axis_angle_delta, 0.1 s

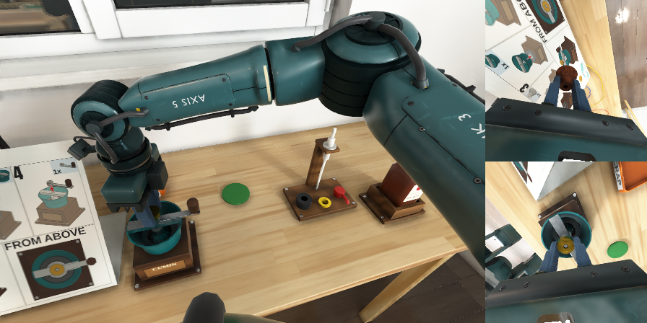R 390 119 152, 0 0 -100, 99 -13 0, 29. L 327 431 252, 13 21 -97, -84 54 0, 23. Base. Head -8 41. Camera 112 -12 500, 75 -10 -66, -14 -99 0

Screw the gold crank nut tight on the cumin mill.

right position: 0.1 0.3 0.0; rotation: 0.00 0.00 -1.00 26.0; gripper: 0.0
left position: 0.0 0.1 0.0; gripper: 0.0
base: 0.0 0.0 0.0
